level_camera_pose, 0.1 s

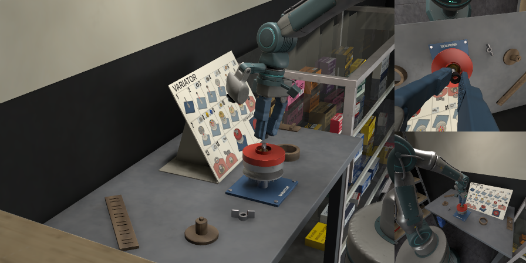R 159 555 1343, -13 99 -9, -80 -16 -58, 19. Base. Camera 719, 0 38 93, 100 1 0
R540639586487599491420484442019 B500500500

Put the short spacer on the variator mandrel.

R540639586487599491420484442000
